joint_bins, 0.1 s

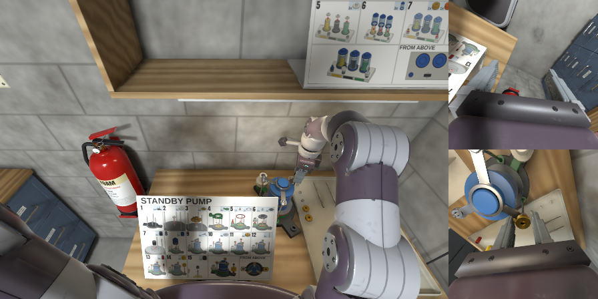R joints 11 23 22 81 0 53 98, 494 -268 186, 1 0 -100, 95 -32 1, 36. L joints 69 -11 25 134 0 32 -52, 136 387 178, 0 -1 -100, -30 95 -1, 94. Torso joints 768. Base. Camera 24 2 769, 72 1 -69, 1 -100 0

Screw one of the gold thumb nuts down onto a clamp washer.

128 129 128 127 129 129 87 97 128 128 128 128 128 128 128 255 128 128 128 128
